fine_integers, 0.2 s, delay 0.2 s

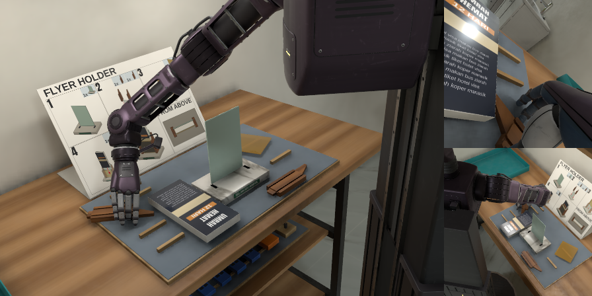R 456 -220 25, 14 6 -99, -20 98 3, 52, tips 13 4 105, 17 81 106, 3 56 108, -11 82 102, -23 82 89. Base. Camera 192 592 634, 5 -87 -49, -100 -1 -8
45554,-22003,2498,-3040,29828,715,5202,1273,410,10454,1724,8104,10607,289,5640,10830,-1056,8180,10242,-2295,8244,8868,0,0,0

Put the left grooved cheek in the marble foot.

45555,-22022,2493,-3036,29818,684,4029,1263,679,10467,1721,8662,10490,414,3682,9945,-1051,8201,10239,-2310,8205,8897,5,-2,1
